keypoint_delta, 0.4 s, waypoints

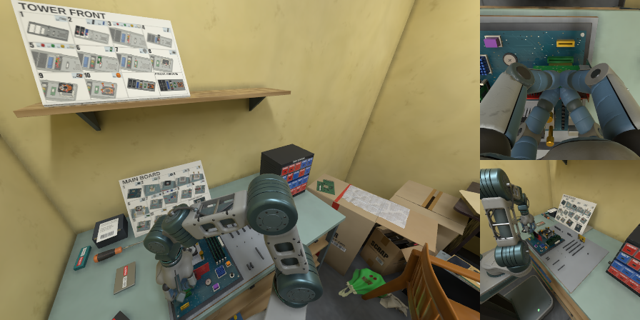R -197 627 269, 0 100 0, -97 0 25, 0, tips 0 -9 155, 9 0 156, 0 9 156, -9 0 156. Base. Camera 739, 0 48 88, 100 0 0

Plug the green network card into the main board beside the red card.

R502513499498501500498501500t500534471i452500448m500452448r547500449 B500500500
